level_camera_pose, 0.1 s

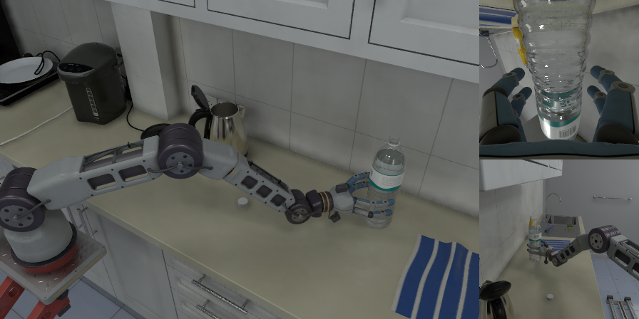R 372 864 918, 98 1 20, -20 -1 98, 103, tips 18 -62 147, 18 58 148, -18 58 148, -18 -58 148. Camera 983, -2 62 79, 100 4 0
R593716479598501520480499598103t500500500i500500500m500500500r500500500

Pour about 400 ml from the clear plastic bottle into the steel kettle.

R600716481598501520480499598097t500504500i500496499m500496499r500504499
